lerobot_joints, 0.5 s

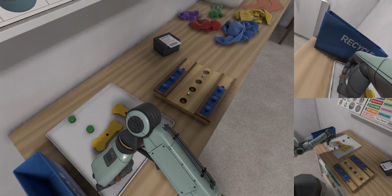R joints 3 10 104 38 -103 -69, 522 103 21, 0 0 -100, 21 98 0, 3, tips 22 39 129, 24 69 131, 8 52 83, -13 50 74. Torso joints 609. Base. Camera 362 101 573, 47 -42 -78, -69 -72 -3
{"j1.pos": 2.8, "j2.pos": 9.9, "j3.pos": 103.5, "j4.pos": 37.6, "j5.pos": -103.2, "j6.pos": -68.6, "grip.pos": 2, "thumb_x.pos": 22.0, "thumb_y.pos": 38.9, "thumb_z.pos": 129.2, "index_x.pos": 24.2, "index_y.pos": 69.4, "index_z.pos": 131.2, "middle_x.pos": 7.8, "middle_y.pos": 52.1, "middle_z.pos": 83.1, "ring_x.pos": -13.4, "ring_y.pos": 49.7, "ring_z.pos": 73.7, "t1.pos": 608.6, "forward.pos": 0.0, "left.pos": 0.0, "turn_left.pos": 0.0}

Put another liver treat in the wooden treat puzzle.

{"j1.pos": 10.1, "j2.pos": 16.8, "j3.pos": 105.6, "j4.pos": 40.1, "j5.pos": -111.6, "j6.pos": -64.1, "grip.pos": 0, "thumb_x.pos": 22.3, "thumb_y.pos": 41.9, "thumb_z.pos": 127.9, "index_x.pos": 24.3, "index_y.pos": 67.0, "index_z.pos": 130.1, "middle_x.pos": 7.7, "middle_y.pos": 52.1, "middle_z.pos": 83.0, "ring_x.pos": -13.3, "ring_y.pos": 49.5, "ring_z.pos": 74.3, "t1.pos": 608.6, "forward.pos": 0.2, "left.pos": 0.0, "turn_left.pos": 0.0}
